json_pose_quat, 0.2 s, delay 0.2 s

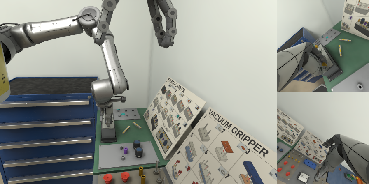R 569 -336 498, 0 0 -100, 100 0 0, 104, tips 9 -10 133, 25 112 135, 7 113 135, -11 113 131. L 528 90 89, 1 0 -100, -7 -100 0, 9, tips 16 -36 134, 25 -61 135, 6 -61 135, -11 -47 60. Base. Camera 516 -672 509, 19 93 -32, 98 -18 4
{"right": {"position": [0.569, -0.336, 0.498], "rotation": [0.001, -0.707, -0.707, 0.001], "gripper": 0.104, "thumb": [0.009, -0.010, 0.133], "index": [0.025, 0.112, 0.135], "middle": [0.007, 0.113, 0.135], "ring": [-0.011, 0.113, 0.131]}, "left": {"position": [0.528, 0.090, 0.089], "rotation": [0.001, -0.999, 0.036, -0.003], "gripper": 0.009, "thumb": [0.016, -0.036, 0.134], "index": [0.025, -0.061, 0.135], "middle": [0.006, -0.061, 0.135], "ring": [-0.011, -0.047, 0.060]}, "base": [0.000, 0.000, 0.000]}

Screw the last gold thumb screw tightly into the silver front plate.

{"left": {"position": [0.528, 0.090, 0.088], "rotation": [0.002, -0.999, 0.036, -0.002], "gripper": 0.018, "thumb": [0.015, -0.031, 0.134], "index": [0.025, -0.068, 0.136], "middle": [0.006, -0.067, 0.135], "ring": [-0.011, -0.046, 0.062]}}
